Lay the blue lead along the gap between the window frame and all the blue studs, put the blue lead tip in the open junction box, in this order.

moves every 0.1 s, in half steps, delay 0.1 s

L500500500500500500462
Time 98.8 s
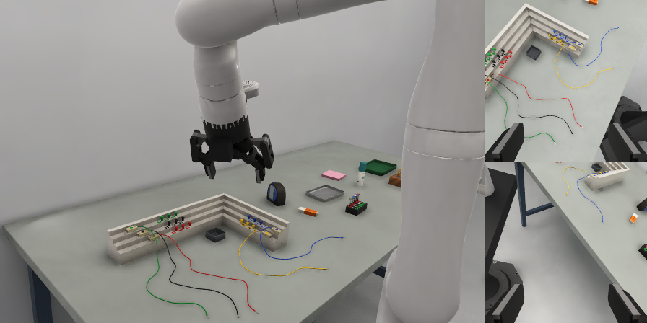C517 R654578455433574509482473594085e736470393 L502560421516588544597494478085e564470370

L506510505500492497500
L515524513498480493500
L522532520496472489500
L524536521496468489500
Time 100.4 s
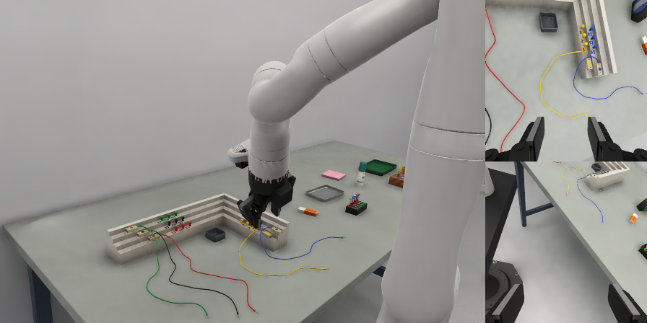C517 R654577455433574509482473594085e736470393 L520589438505589546573465559047e569470368

L527534524499468489500
L527532524499468489500
L527532524496468489500
L527534527496466489500
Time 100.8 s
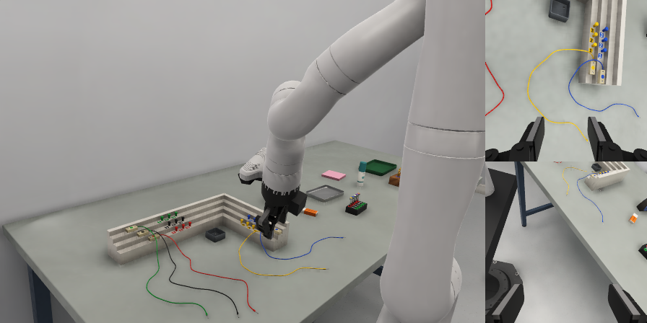C517 R654577455433574509482473594085e736470393 L526596444502589545552460576047e566470370

L528532525496466489500
L527530527498468487500
L526530525498470487500
L523526523498472490500
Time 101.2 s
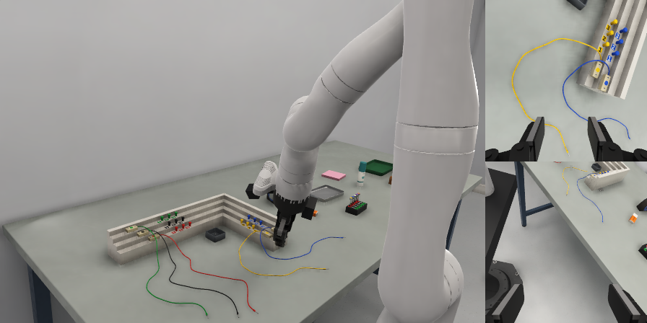C517 R654577455433574509482473594085e736470393 L532604450500590543527458587047e562470375

L516516515497482495500
L509506505
L501500501500498500500
hold
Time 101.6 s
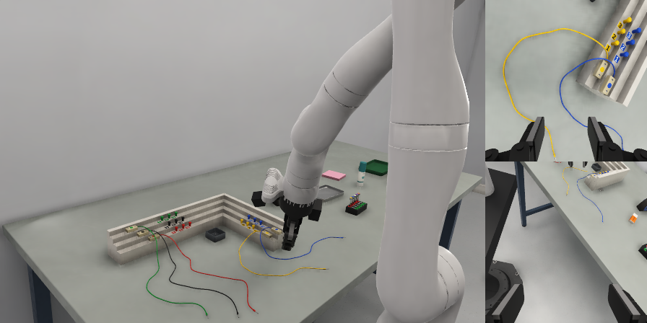C517 R654577455433574509482473594085e736470393 L534607453498591542516459590047e560471379

L500500500500500500467
L500504503499500499500
L500510506491498498500
L499514507487496499500
L499514507486496501500
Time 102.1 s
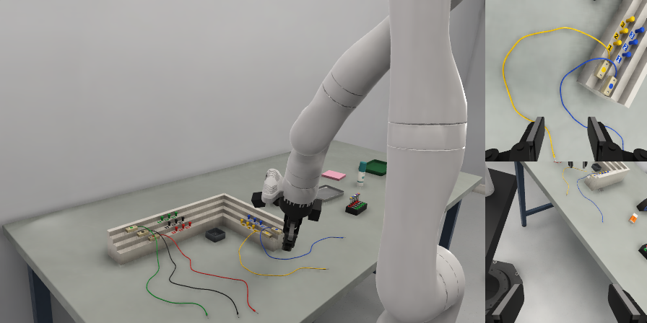C517 R654577455433574509482473595085e736470393 L535608453499592539514461591044e560471381

L501516508483494498500e510508546
L501520511479492497500e514512563
L501526514474492499500e513516576
L500530516472492499500e512524586
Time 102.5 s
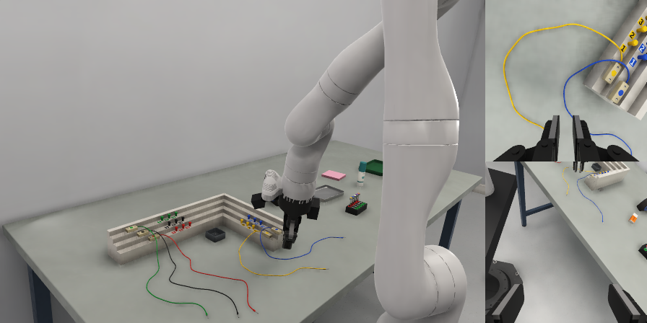C517 R654578455433574509482473595085e736470393 L535611455499596527509473596014e561473391

L501532517470490498500e513530594
L501534514473490497500
L501532511477494499500
L500528506487496499500
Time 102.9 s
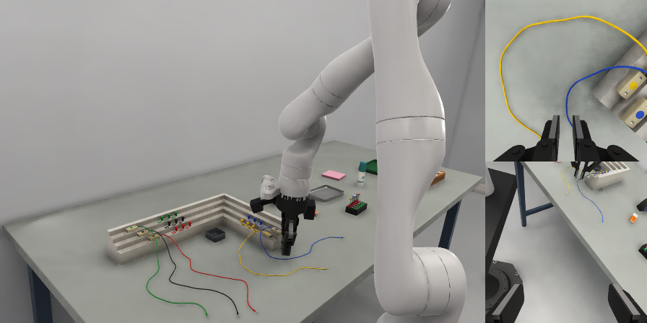C517 R654578455433574509482473594085e736470393 L535618458500600507502493600014e563478410

L500524503
L500516500500500500500
hold
L501504499500500500485
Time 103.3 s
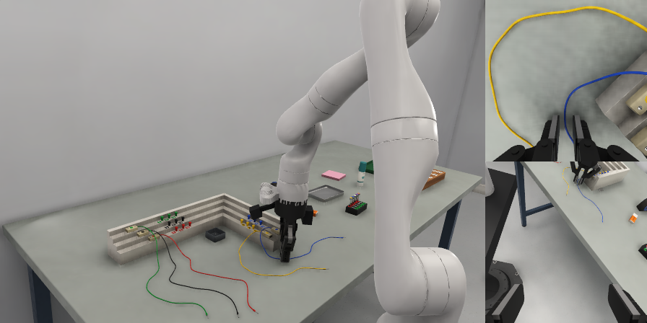C517 R654577455433574509482473594085e736470393 L535623459500600501500499600014e563482417

hold
hold
hold
hold
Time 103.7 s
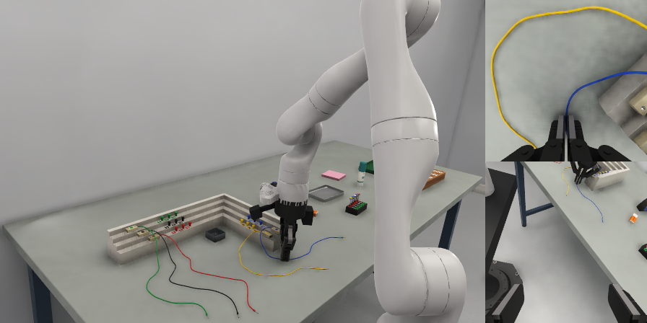C517 R654577455433574509482473594085e736470393 L535623459500600501500499600001e563482417

hold
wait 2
L499486499502514504500
L494468498503528508500
L484460497505534510500
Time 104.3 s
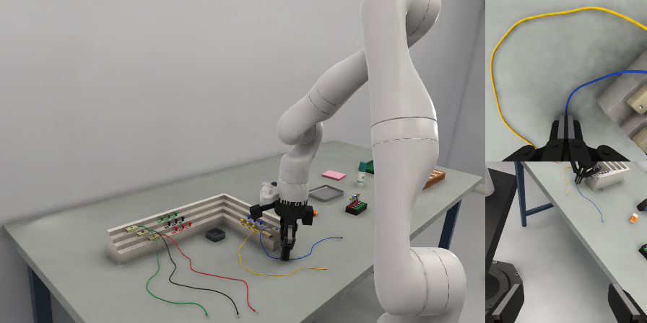C517 R654578455433574509482473595085e736470393 L534622459499600501505499600000e563481416

L471468496505534510500
L461474495504534511500
L456478496504536511500
L453480496502536510500
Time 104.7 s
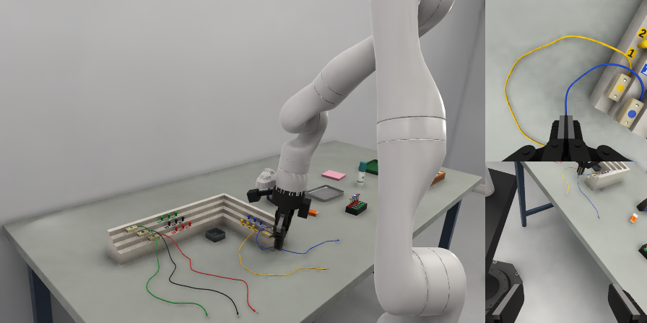C517 R654577455433574509482473594085e736470393 L529614458492600505531497595000e564477408

L453478496505534510500
L454478497505534510500
L453478496504534511500
L455478500504536511500
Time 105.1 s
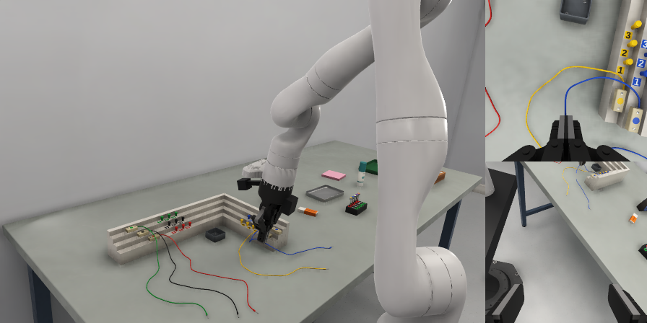C517 R654577455433574509482473594085e736470393 L518610457486598511555498583000e560475402

L455478500505536510500
L456478504505534510500
L461480511505534510500
L467482519505534510500
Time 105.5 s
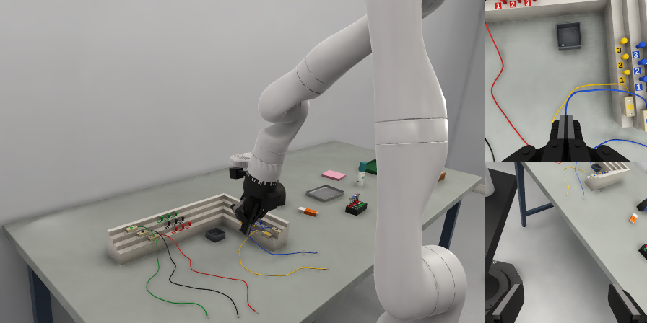C517 R654577455433574509482473594085e736470393 L509605457482597518576502565000e557474396

L470482524505534510500
L475484534506536511500
L477486538505534512500
L480486541504534511500
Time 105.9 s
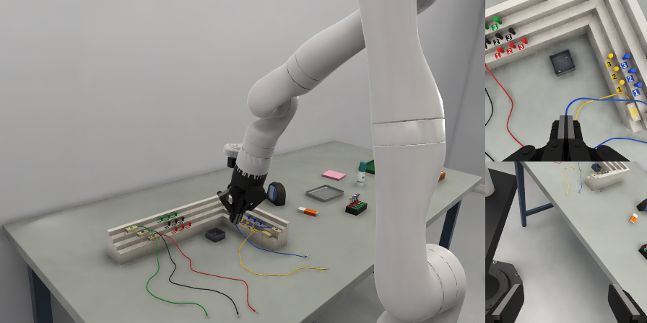C517 R654577455433574509482473594085e736470393 L502601462481594526590506543000e553474394

L480484544505536510500
L484488545505536510500
L491490546505534510500
L499492547505534510500
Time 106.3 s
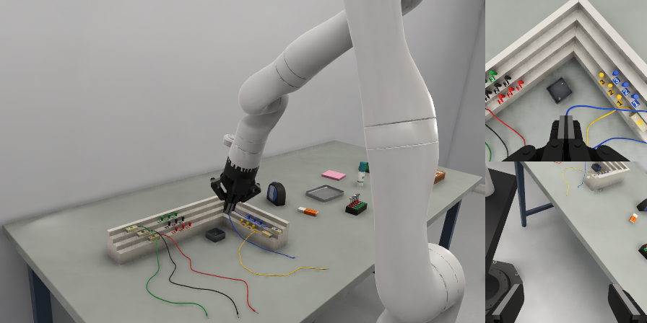C517 R654577455433574509482473594085e736470393 L498598472481592534598514517000e548475394

L504494546505534510500
L509494550505536510500
L510496549505536510500
L513498546505534510500
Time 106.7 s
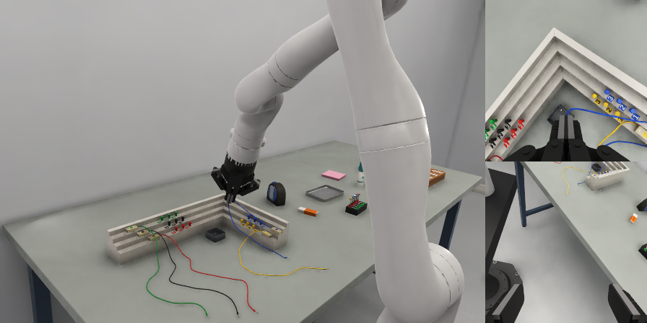C517 R654577455433574509482473594085e736470393 L498596482484590541597521491000e543477395

L518498543505534510500
L524498542505536510500
L525500541505536510500
L519510536502534510500
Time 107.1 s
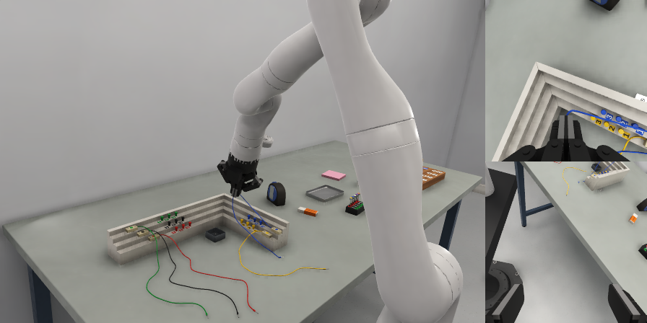C517 R654577455433574509482473594085e736470393 L502596492489587547590529466000e537479397

L509520529498532511500
L497528521494526510500
L491532513491520508500
L490520505493510505500
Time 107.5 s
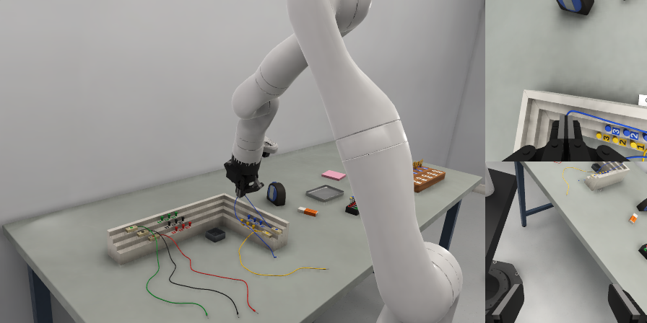C517 R654577455433574509482473594085e736470393 L504600499494588547576535445000e531483401

L496506502
hold
L500500500500500500500
L500500500
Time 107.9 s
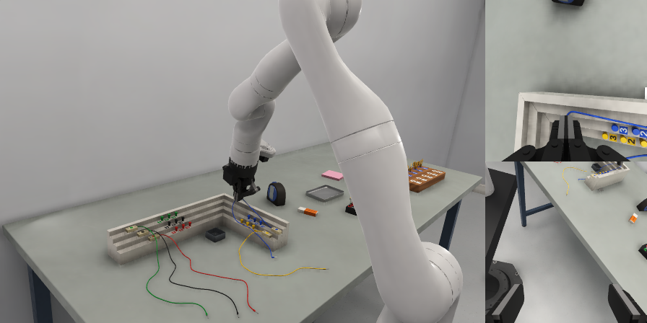C517 R654577455433574509482473594085e736470393 L503603499494589545573534441000e529485403

L499502501499500501500
L495512503486498504500
L493522505473498506500
L490526505471498509500
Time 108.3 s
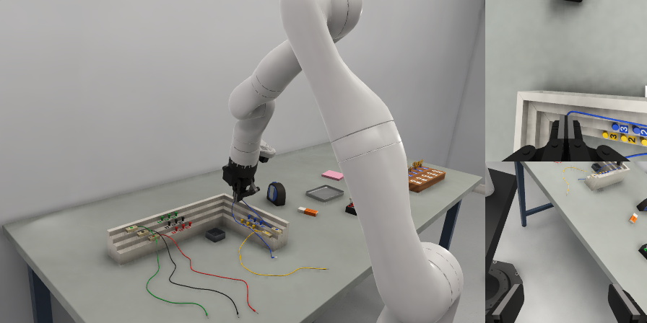C517 R654577455433574509482473594085e736470393 L502604499493591541573533440000e530486406

L487524502472498510500
L487516497482498505500
L485508492
L485506492
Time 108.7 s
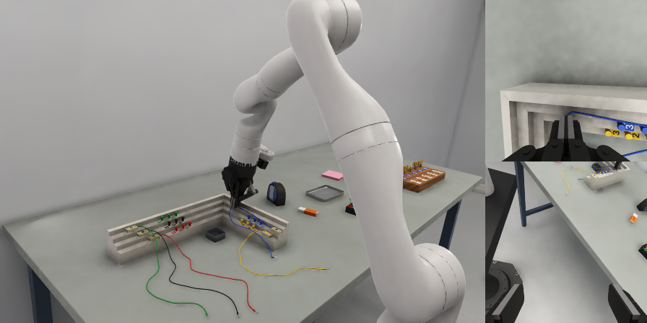C517 R654578455433574509482473594085e736470393 L501609500489597524572524435000e534490418

L496512499
L499512501
L499514501
hold
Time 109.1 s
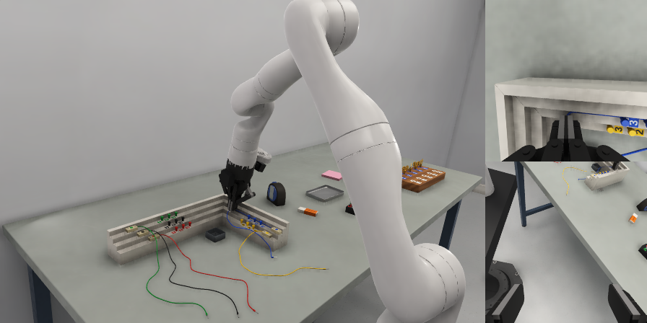C517 R654577455433574509482473594085e736470393 L499611498489597523572524435000e533491419

L499504501
hold
hold
L499502501499500501512
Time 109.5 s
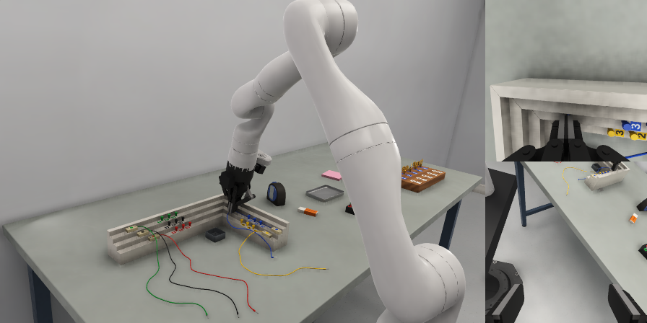C517 R654577455433574509482473594085e736470393 L499612499489597523572524435000e532491419

hold
hold
hold
hold
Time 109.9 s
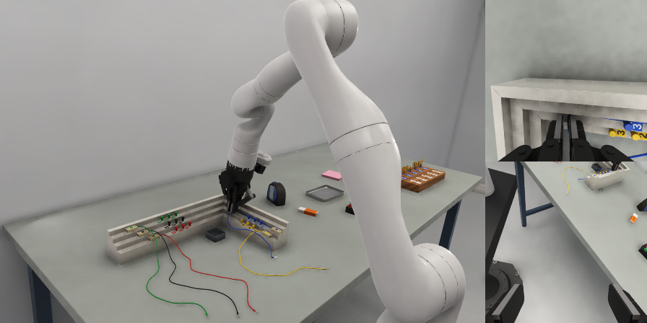C517 R654578455433574509482473595085e736470393 L499612499488597523572524435011e533491420

L501502499
L503498497
L507482493
L513466485499500501488
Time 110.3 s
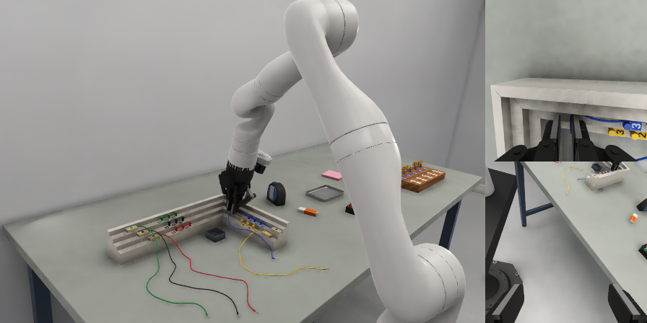C517 R654577455433574509482473594085e736470393 L499611498488597522572524435012e533491419

L537470464497498503500
L564492439493498505500
L576502429492498506500
L572500430493498507500
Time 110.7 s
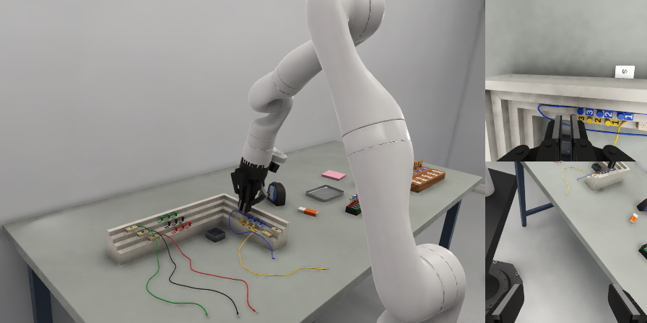C517 R654578455433574509482473595085e736470393 L509607489485597519572524435003e540485414

L563506441493500505500
L548514457495500503500
L529522480
L513526498
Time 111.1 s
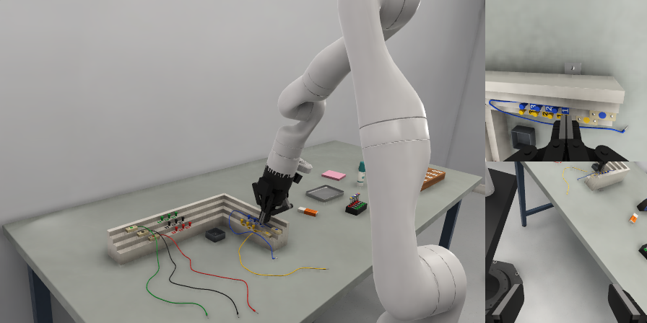C517 R654578455433574509482473595085e736470393 L522609478482597516572524434000e551479408

L501518501
L501506501
hold
hold
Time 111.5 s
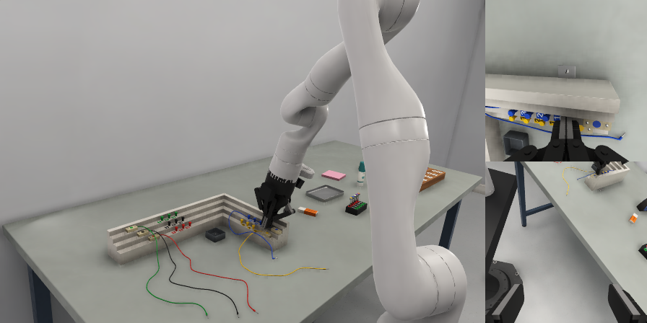C517 R654577455433574509482473594085e736470393 L523612478482597515572524434000e552480410

L497486497501494499500
L496470496502488494500
L497466495505478491500
L499478492508470488522
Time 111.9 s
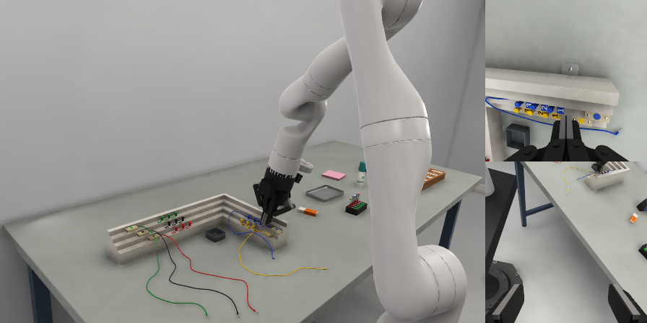C517 R654577455433574509482473594085e736470393 L522607478484597516576523440000e552479408

L501488487509468487500
L503492481509468487500
L509498478508468488500
L507498477508468488500
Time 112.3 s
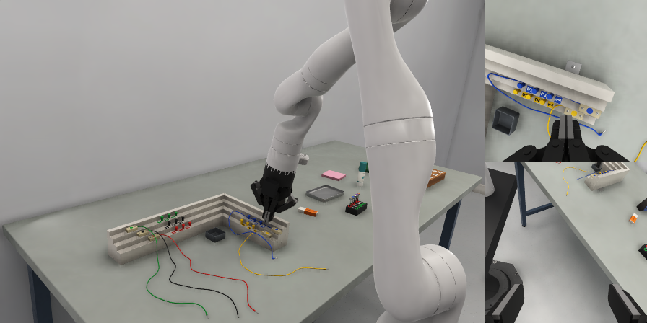C517 R654577455433574509482473594085e736470393 L523605474489598519591518462003e552477403

L508498475509468487500
L507500477509468487500
L507502477509468487500
L509506478509468487500
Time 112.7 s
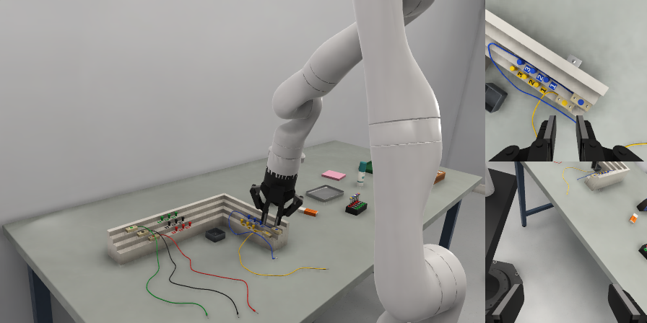C517 R654577455433574509482473595085e736470393 L525605469493597523599511487022e553475397

L510506477509468487500
L509508478508468488500
L509508478508468488500
L507508480511468488500
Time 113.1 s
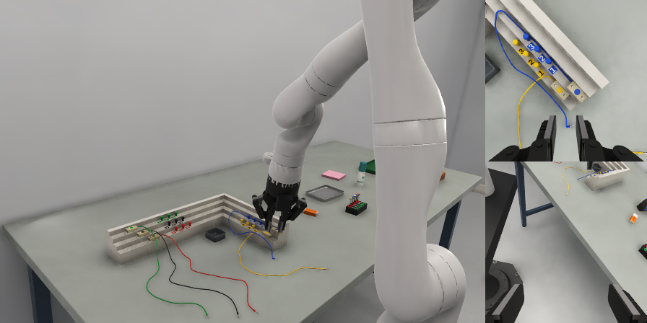C517 R654578455433574509482473595085e736470393 L527607464495596528599501512022e554474393

L509510478511468488500
L509512478509468487500
L509510478509468487500
L509512481509468487500
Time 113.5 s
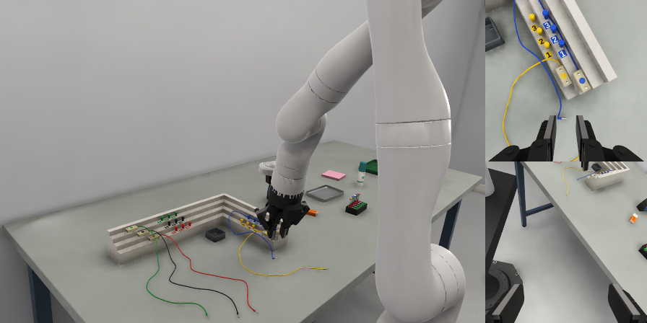C517 R654577455433574509482473594085e736470393 L529609460496594534593490536022e555473389

L509512481508470488500
L506510484506476490500
L505504491504486496500
L501502496501496499500
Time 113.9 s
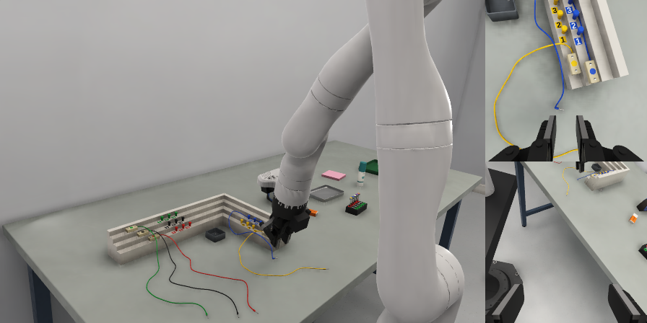C517 R654577455433574509482473594085e736470393 L530611456496592539582481553022e554472386

hold
hold
L498512506493500505500
L495522509489498509500
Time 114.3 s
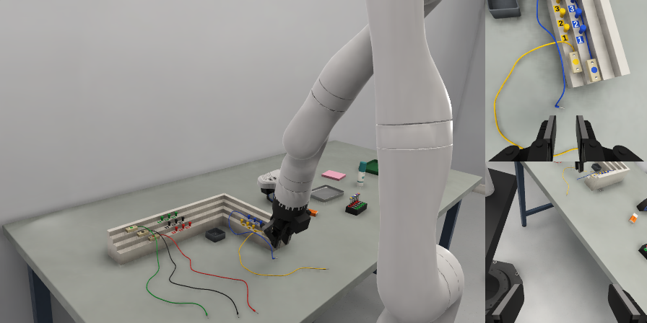C517 R654577455433574509482473594085e736470393 L530611456496592539582481554022e554472385

L495526512488498513500
L495526512487498515500
L495530514485498514500
L492526512488498513500
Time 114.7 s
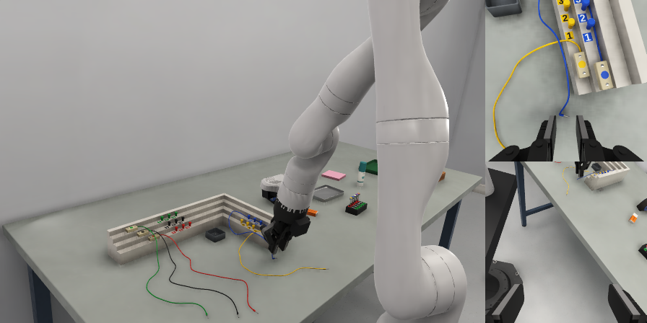C517 R654578455433574509482473595085e736470393 L529617458487595530582493556022e558474396

L491520510
L489512506497500503500
L482506503499500501500
L480500501
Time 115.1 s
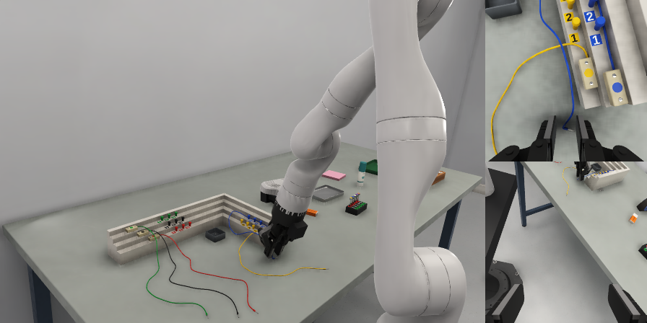C517 R654577455433574509482473594085e736470393 L527621460483595525582500557022e562477406

L478498504
L478496510
L480496514
L484494512
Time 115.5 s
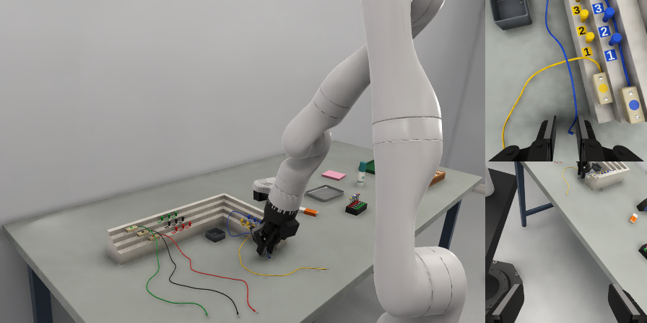C517 R654577455433574509482473594085e736470393 L522620461483595525582500557022e560477407

hold
hold
hold
L500500500500500500478
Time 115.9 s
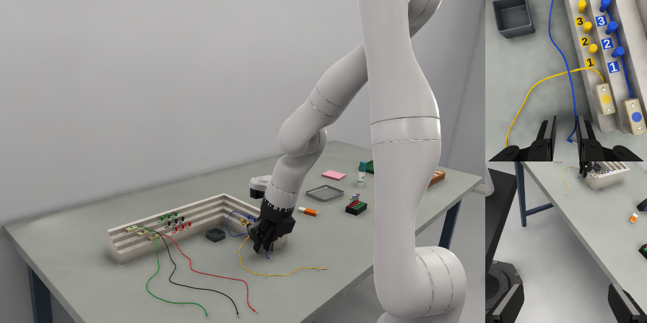C517 R654577455433574509482473594085e736470393 L521620462483595525582500557022e559478407

hold
hold
hold
hold
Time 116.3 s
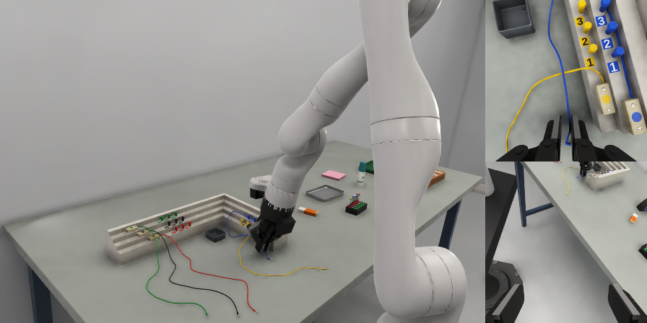C517 R654577455433574509482473594085e736470393 L521620462483595525582500557003e559478407

hold
hold
hold
L493476496503502503500
L483454493507506507500
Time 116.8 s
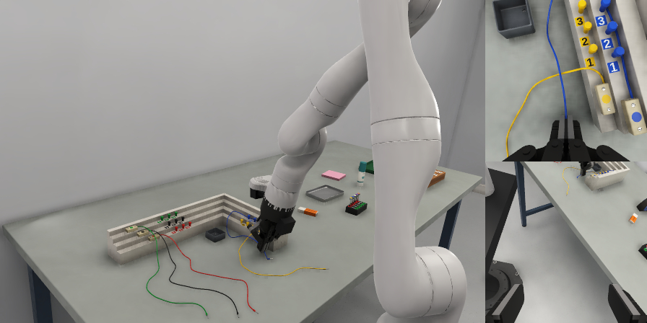C517 R654578455433574509482473595085e736470393 L521620462483595525582500557000e559478407

L457450488510508509500
L432462483510508509500
L420466482510506509500
L427470483509506508500
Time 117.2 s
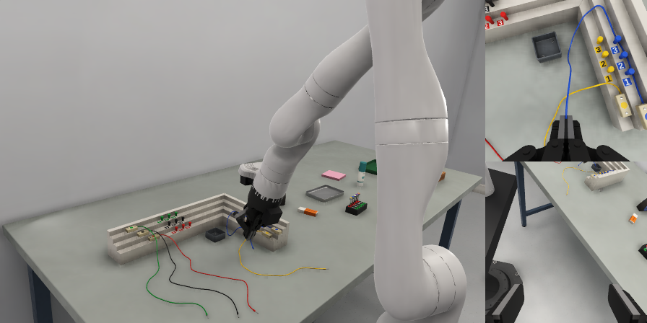C517 R654577455433574509482473594085e736470393 L509609459477591534585502552000e557474395

L428472484509508508500
L424470492510508506500
L418470502510508506500
L417472518507508507500
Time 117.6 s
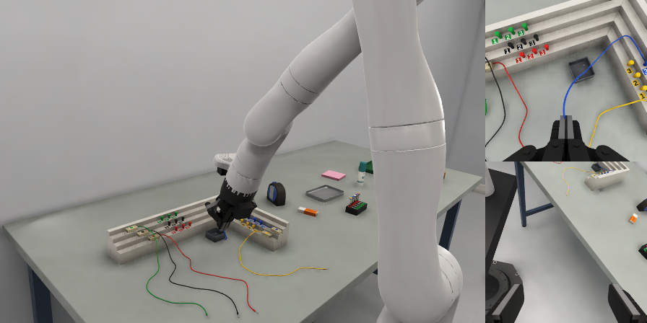C517 R654577455433574509482473594085e736470393 L493603457474587541588504548000e549473386

L419474546506510505500
L425478570504510501500
L428482581501510501500
L436482587500510500500
